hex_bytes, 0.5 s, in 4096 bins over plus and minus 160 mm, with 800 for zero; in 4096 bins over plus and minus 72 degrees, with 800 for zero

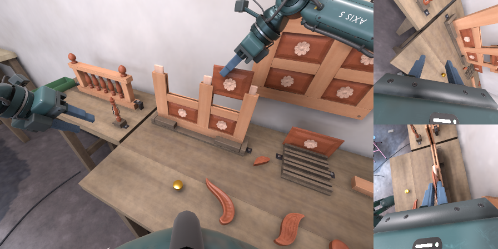R 115 206 465, -52 83 22, 43 3 90, 8. L -287 297 335, 44 79 43, 84 -53 12, 51. Base. Head 0 42. Camera 501, 0 67 74, 100 0 0

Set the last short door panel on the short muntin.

6B98109E27FC7F47FDFFD800800800800800800892800800800800800
